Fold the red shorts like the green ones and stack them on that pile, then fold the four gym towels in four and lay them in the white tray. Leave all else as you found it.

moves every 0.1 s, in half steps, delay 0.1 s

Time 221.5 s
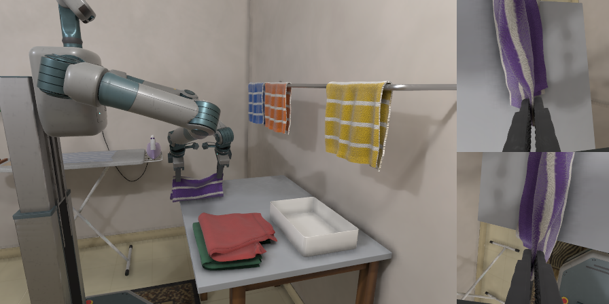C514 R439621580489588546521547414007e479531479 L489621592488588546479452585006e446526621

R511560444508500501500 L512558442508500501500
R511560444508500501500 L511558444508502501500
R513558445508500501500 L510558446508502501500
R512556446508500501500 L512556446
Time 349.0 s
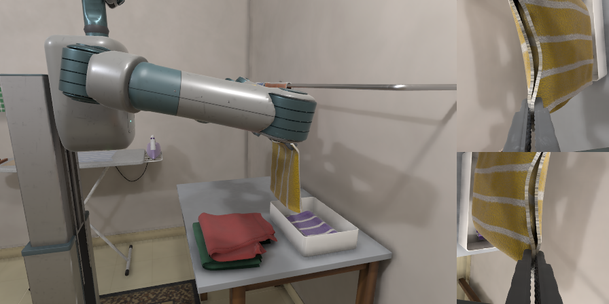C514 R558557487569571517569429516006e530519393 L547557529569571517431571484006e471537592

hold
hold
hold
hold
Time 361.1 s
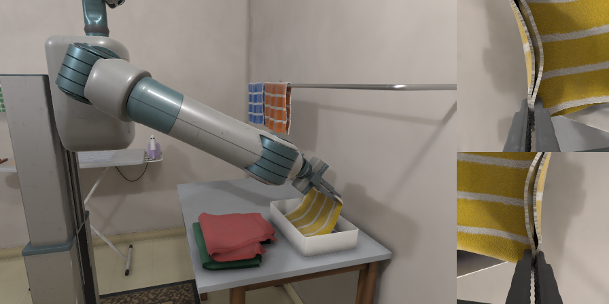C514 R601605488576563518561422515006e522543398 L590605531575563519438577485006e475555573

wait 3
R510498502e506486511 L510498502501500498500
R524496506 L524496506
R535494509501500498500 L535494509500500496500
R539496510 L539496510
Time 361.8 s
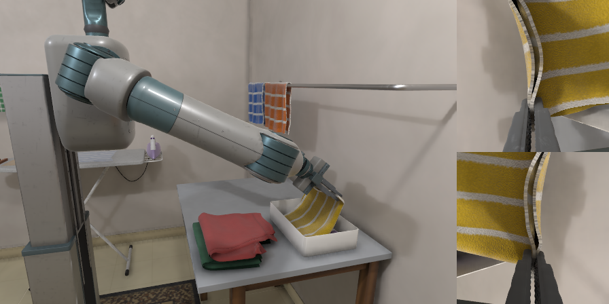C514 R602604489576563518561422515006e523542399 L592604531575563519439578485006e476554572

R532498507 L531498509
R521500507501498498500 L521500507
R509510504502498501500 L508510501500502500500
R500522500500500504500 L500522500498502504500
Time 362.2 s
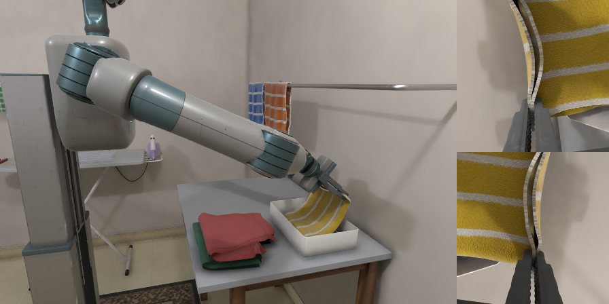C514 R608604490576563518561422515006e524541402 L598604533576562519440578485006e478553570

R494532498499500506500 L494532498498500506500
R493536497498500506500 L494534499498500506500
R494526498 L494526498
R496514498499500502500
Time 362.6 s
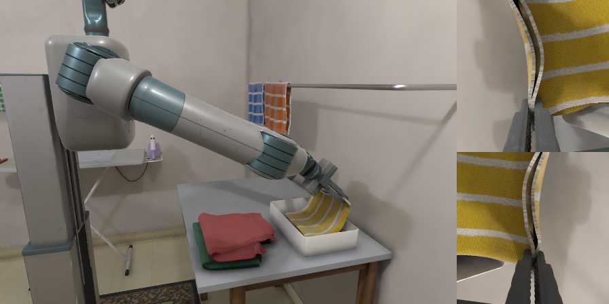C514 R608608490574565518563424515006e523542404 L598609532574564518438577484006e478554568

hold
R496502500 L496500500
hold
hold
hold
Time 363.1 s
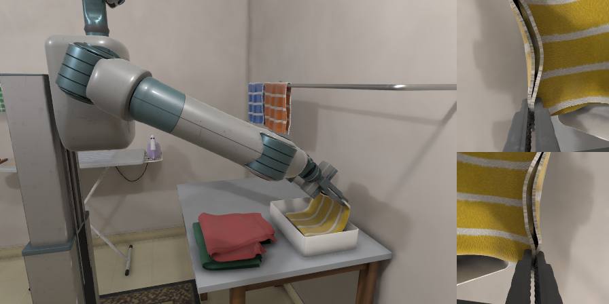C514 R608610490573565518564424515006e523543404 L598610532574565517437576484006e478554568

R494506498499500502500 L494508499501500503500
R488514497498500504500 L490514498500500504500
R485520496498500506500 L485522496499500506500
R483526495499500506500 L483526495499498508500
R481528494499500508500 L481528494499498508500
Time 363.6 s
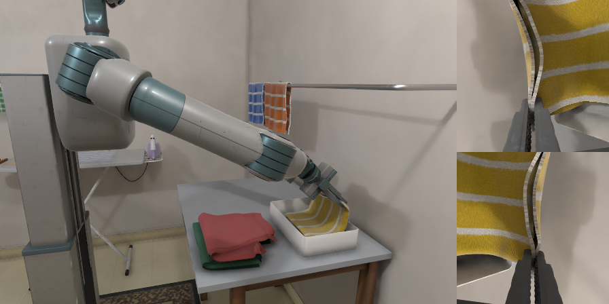C514 R607612490572567518565426516006e523543404 L597612532573567517435575484006e478555568

R479530493499500508500 L479530493498500510500
R476532494496500509500 L476534494498500510500
R473534493496500509500 L474534495498500510500
R470536494497500512500 L472536494498500510500
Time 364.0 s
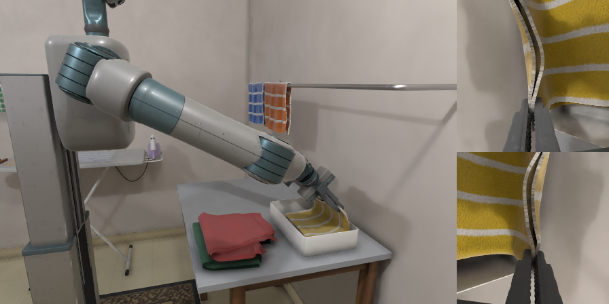C514 R604617489569570517568429517006e522545404 L594617531569570517432571483006e477556567

R468536493497500512500 L468534493497500512500
R466536492497500512500 L467534490497500512500
R465534489497500512500e500500500 L465534489497500512500
R465534489497500512500 L465536491497500512500
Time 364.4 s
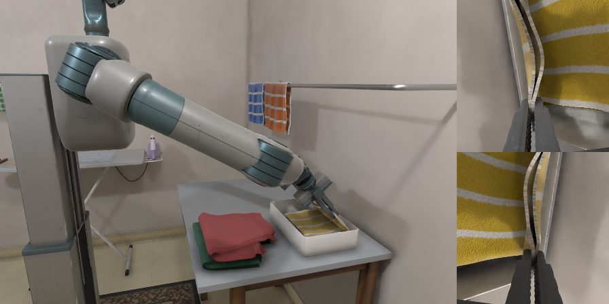C514 R599623488564575516573434518006e521547404 L589623530564575516427566482006e476558567

R465532489498500510500 L465534491498500510500
R465532491498500510500 L465534491498500510500
R465532489497500507500 L466532492499500508500
R467530490497500507500 L466530492497500507500
